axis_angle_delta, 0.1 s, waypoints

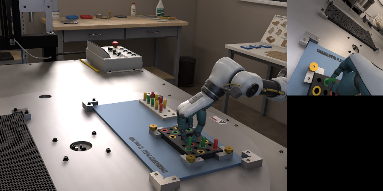R 673 -298 68, 0 0 -100, 86 -51 0, 1, tips 15 35 124, 16 56 125, 7 45 63, -10 42 56, -22 42 50. Base. Camera 1425 316 533, -64 -70 -33, -75 67 4

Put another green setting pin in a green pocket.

position: 0.1 0.0 -0.9; rotation: -0.82 -0.48 -0.31 0.3; gripper: 0.0; thumb: 0.2 1.2 -0.3; index: 0.2 -1.0 -0.4; middle: 0.0 0.0 0.0; ring: 0.0 0.0 0.0; little: 0.0 0.0 0.0
base: 0.0 0.0 0.0
